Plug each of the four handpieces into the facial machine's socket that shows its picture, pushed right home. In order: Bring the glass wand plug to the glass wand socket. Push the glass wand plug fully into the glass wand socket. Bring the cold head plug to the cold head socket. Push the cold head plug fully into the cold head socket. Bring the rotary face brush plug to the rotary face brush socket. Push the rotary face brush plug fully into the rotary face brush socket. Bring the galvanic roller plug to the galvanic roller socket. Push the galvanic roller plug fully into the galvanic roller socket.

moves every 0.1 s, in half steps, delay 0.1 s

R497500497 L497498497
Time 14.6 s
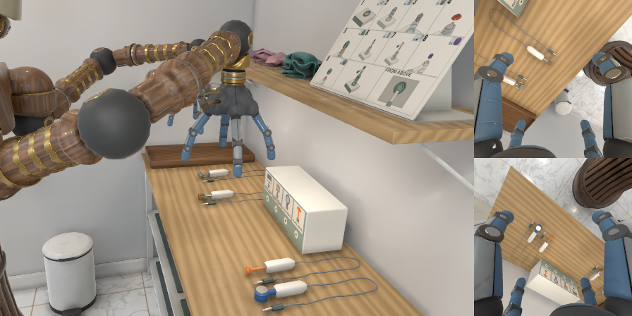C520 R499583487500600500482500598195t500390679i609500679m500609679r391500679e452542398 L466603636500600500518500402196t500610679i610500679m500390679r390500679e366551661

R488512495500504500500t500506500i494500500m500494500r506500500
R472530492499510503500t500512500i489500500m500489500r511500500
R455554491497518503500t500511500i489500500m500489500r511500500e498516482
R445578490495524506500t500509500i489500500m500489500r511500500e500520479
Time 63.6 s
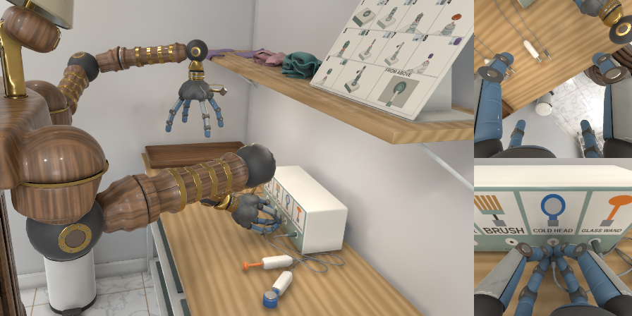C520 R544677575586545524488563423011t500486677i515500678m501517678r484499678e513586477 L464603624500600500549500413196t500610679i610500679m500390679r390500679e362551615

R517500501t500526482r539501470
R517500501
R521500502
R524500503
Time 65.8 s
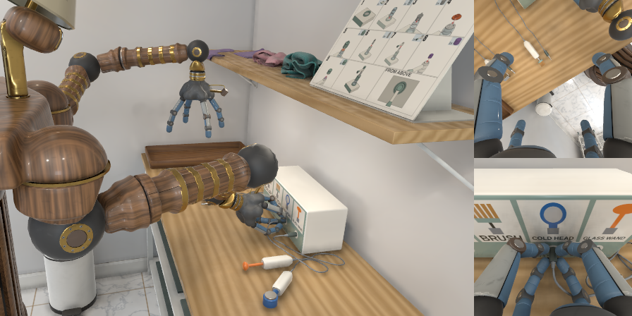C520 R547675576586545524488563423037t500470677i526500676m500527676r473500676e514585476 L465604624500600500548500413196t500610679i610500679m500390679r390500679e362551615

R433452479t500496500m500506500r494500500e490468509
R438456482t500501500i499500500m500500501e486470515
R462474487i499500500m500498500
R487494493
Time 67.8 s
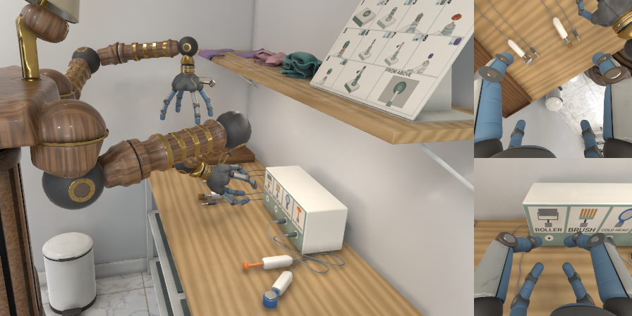C520 R518664618586545524489563423066t500457679i543500679m500543679r457500679e499577522 L451604670500600499549500413196t500610679i610500679m500390679r390500679e348551661

B506527500
B504519500
B502510500
hold
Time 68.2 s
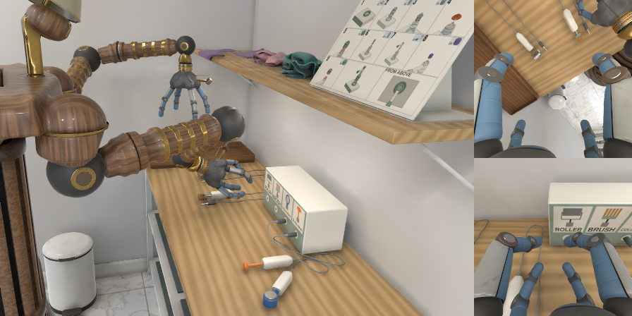C520 R514664630586545524489563423066t500457679i543500679m500543679r457500679e495576535 L447604683500600499549500413196t500610679i610500679m500390679r390500679e345550674

hold
hold
hold
hold
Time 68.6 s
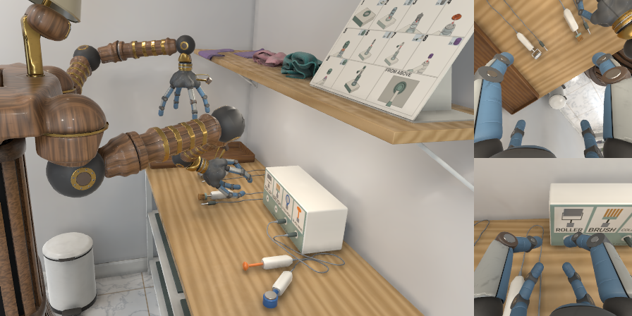C520 R514664630586545524489563423066t500457679i543500679m500543679r457500679e495577535 L447603682500600500548500412196t500610679i610500679m500390679r390500679e345550674

hold
hold
hold
hold
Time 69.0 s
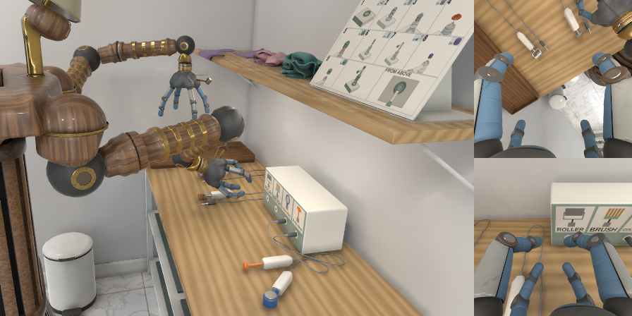C520 R514664631586545524489563423066t500457679i543500679m500543679r457500679e495577536 L447603683500600500549500413196t500610679i610500679m500390679r390500679e344551674

R499496496501498502500
R490482495498490507500
R483466493494478514500
R474452491490468522500
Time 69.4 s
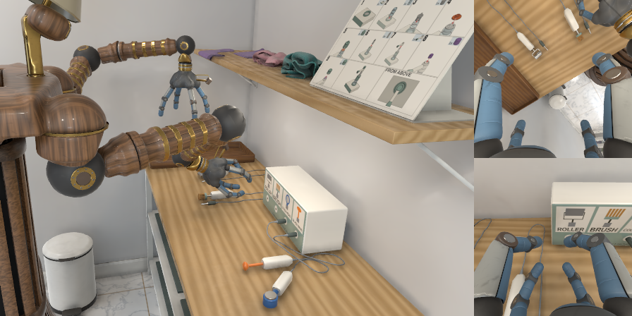C520 R513663630584547526490562422066t500457679i543500679m500543679r457500679e496575534 L447603683500600500548500413196t500610679i610500679m500390679r390500679e344551674

R469446489487460527500
R470450492485454528500
R474462496483452526500
R478476496484450522500e534480420
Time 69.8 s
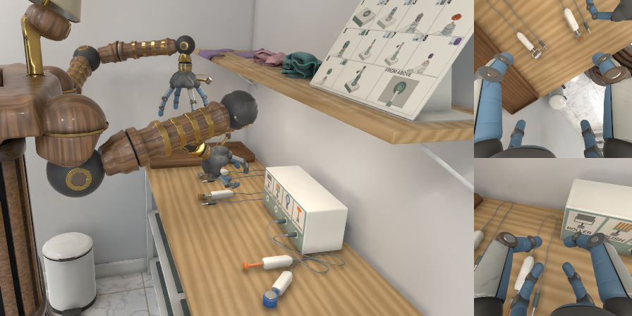C520 R506653629565563543503554416066t500457679i543500679m500543679r457500678e503560517 L447603683500600500548500413196t500610679i610500679m500390679r390500679e344551674

R482482497486446517500e536504422
R484490495489444512500
R486492494492444509500
R487494493494446506500
